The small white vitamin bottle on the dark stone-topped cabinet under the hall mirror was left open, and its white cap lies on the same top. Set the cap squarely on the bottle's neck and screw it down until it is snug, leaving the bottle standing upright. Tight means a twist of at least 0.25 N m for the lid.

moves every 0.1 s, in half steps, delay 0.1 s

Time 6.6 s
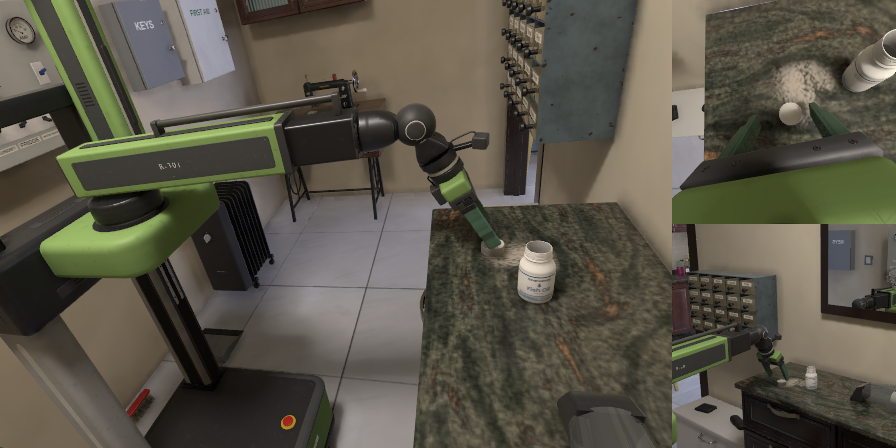C529 R558609416548588494487500401084e501551423

hold
R503508497500500508500
R505518495502500518500
R508530492503500530500
R508534490506500540500
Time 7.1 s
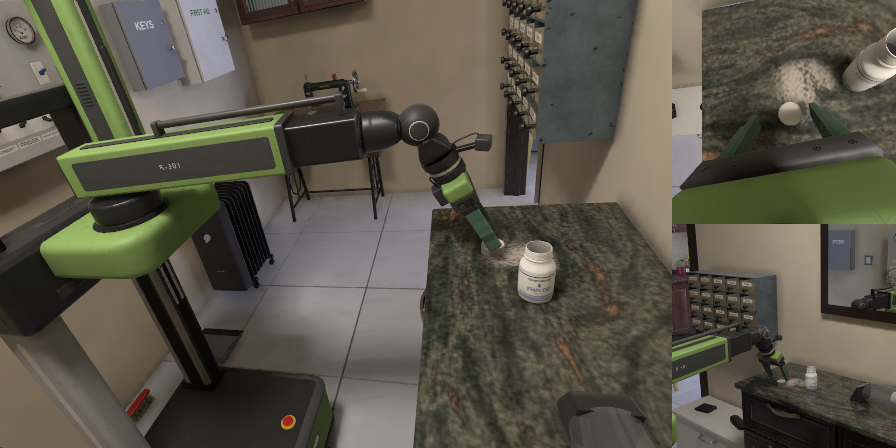C529 R558611415543590494487500401084e507551422

R506532490505500544500
R502526491505502546500
R500518494505502544500
R499512496504502538500
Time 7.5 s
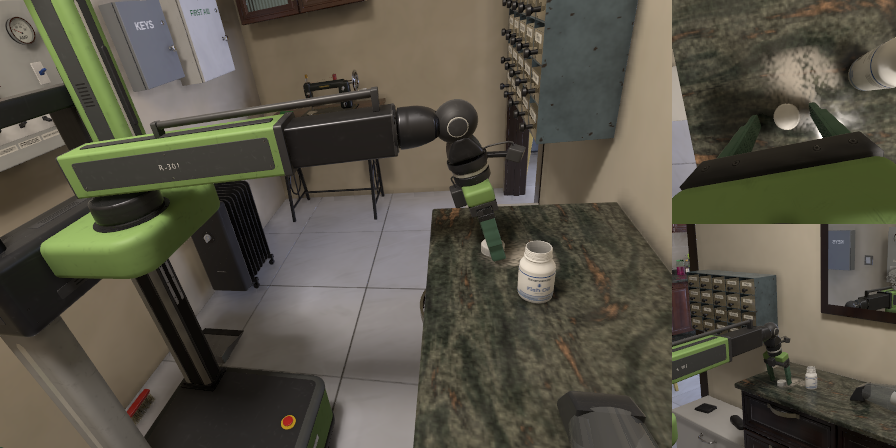C529 R559616414522598497487500401084e520551419

R498506499503500530500
R498502499503500520500
R498500499501500512500
hold
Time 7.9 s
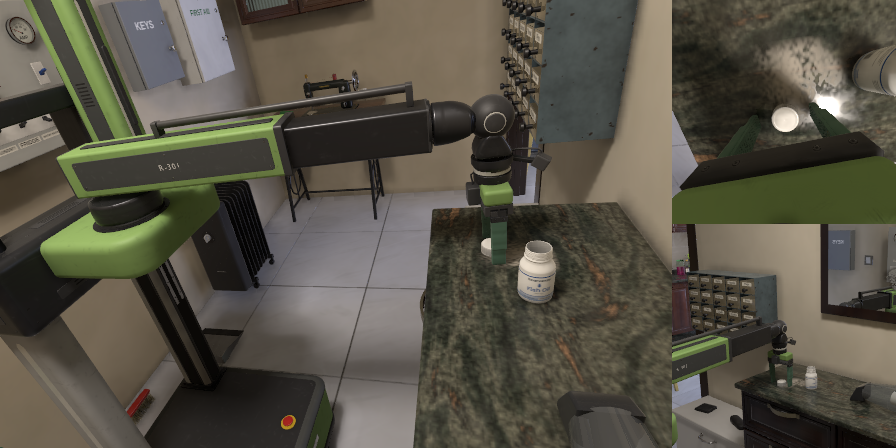C529 R559618413502600500486500401084e532551417

hold
R500500500500500500460
R500500500500500500460
R500500500500500500460
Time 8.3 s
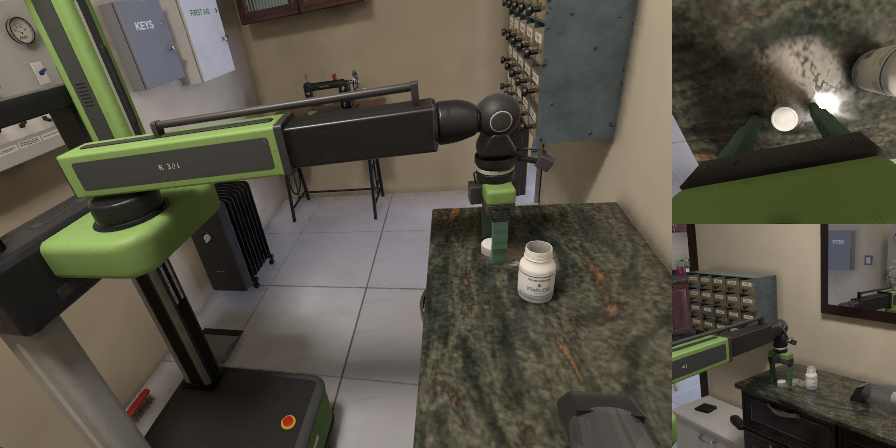C529 R558618413500600500486500401079e534551417

R500500500500500500460
R500500500500500500460
R500500500500500500490
R502500500500500500490
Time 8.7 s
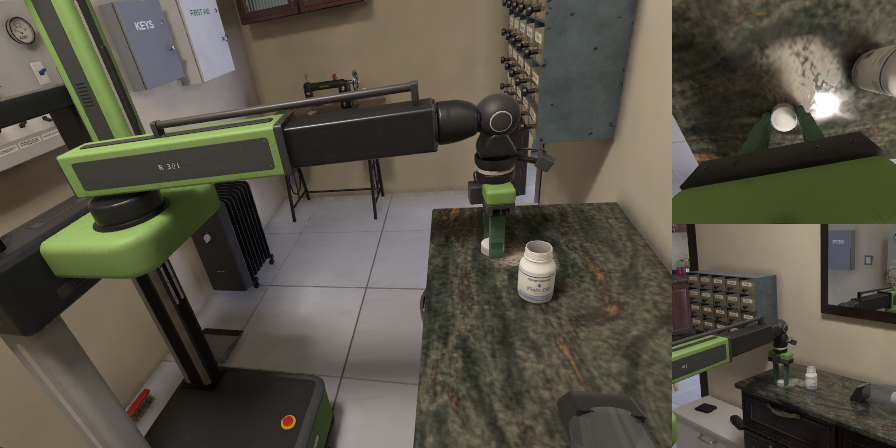C529 R558618413500600500486500401042e534551417

R502500500500500500490
hold
R500500500
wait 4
R500496500
R500484500e498484499
R500466500e498466499
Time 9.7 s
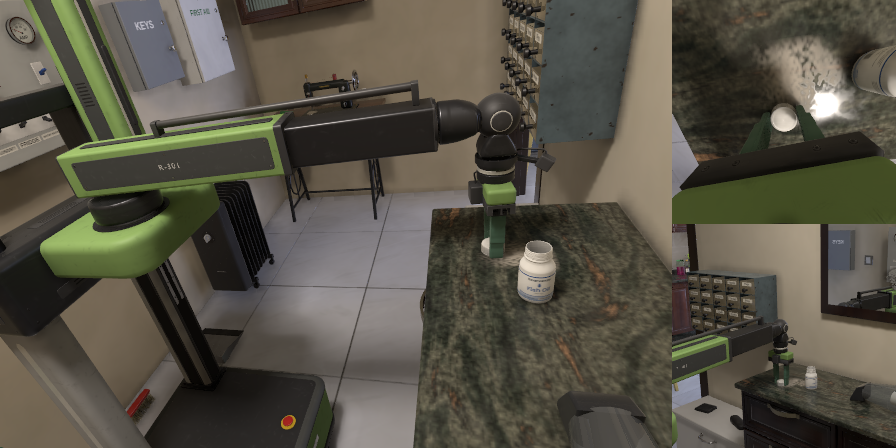C529 R559617413500600500486500401042e534550417

R500448500e500452498
R500434500e500446498
R500430500e500444500
R500430500e500444500
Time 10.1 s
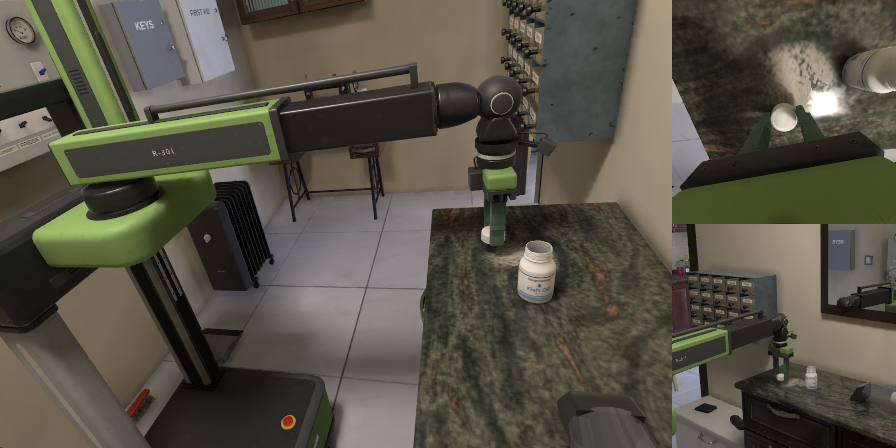C529 R559609413500600500486500401042e534543417

R500430500e500444500
R500432500e500444498
R500442500e500444498
R500458500e500458498
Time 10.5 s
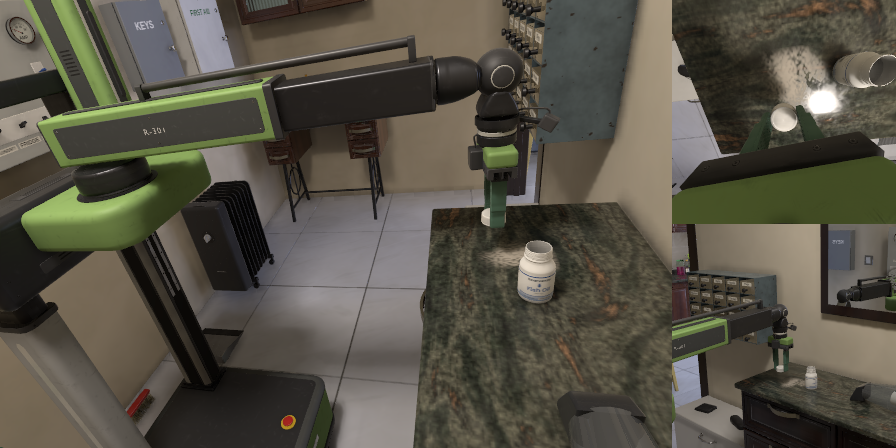C529 R559598413500600500486500401042e534531417

hold
hold
hold
R500502492499480496500
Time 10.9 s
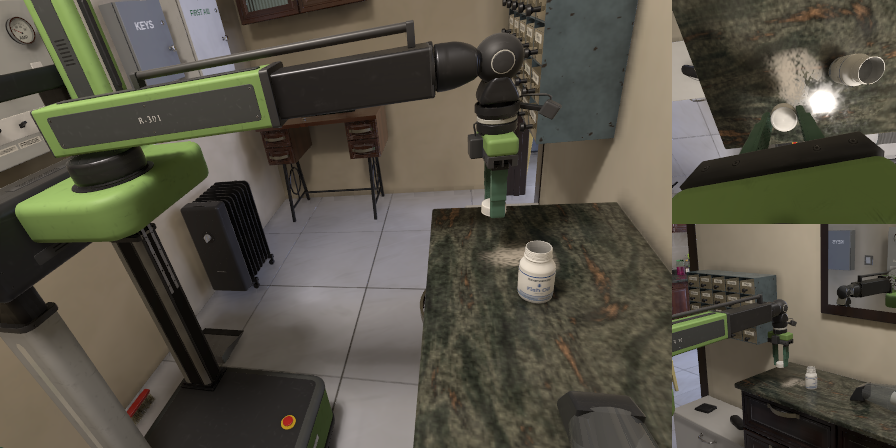C529 R559595413500600500486500401042e534528417

R498500484498456490500
R497498472494426485500
R495496464491406480500
R496494458486396479500
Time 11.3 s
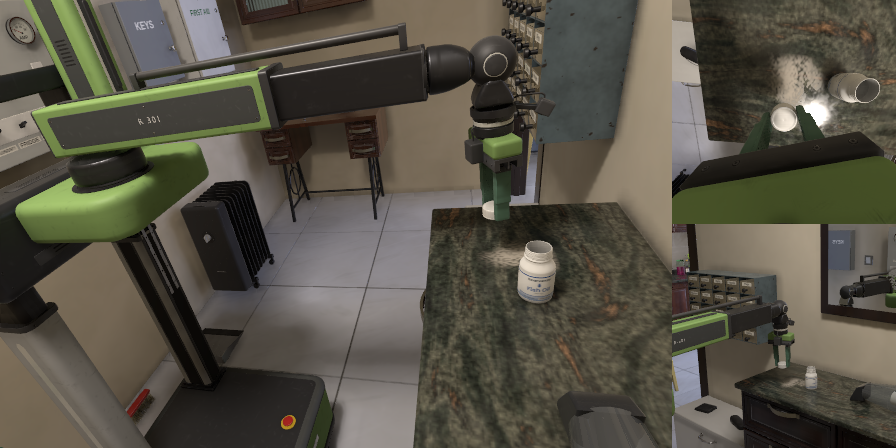C529 R558595409508600499522497403042e528528414

R495492454480392478500
R494490450476392479500
R491488449470392481500
R490486445467394484500
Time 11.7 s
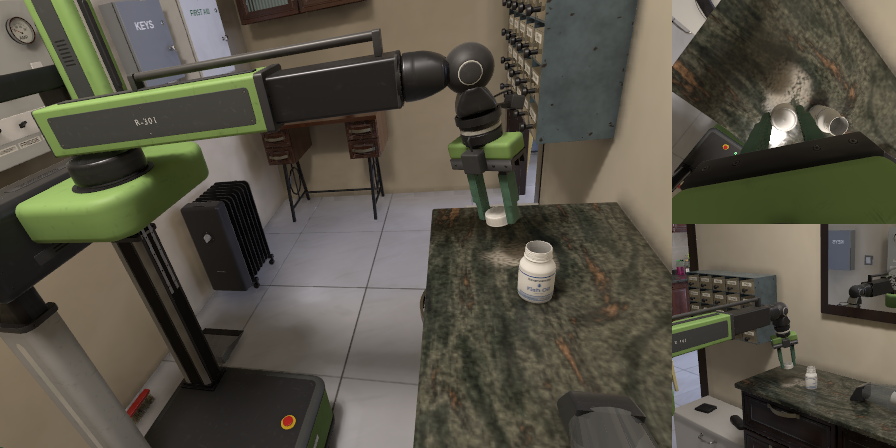C529 R557594402520598496570483431042e520528410

R490484443463396483500
R487482441459398486500
R485480440455400487500
R483480442454408489500
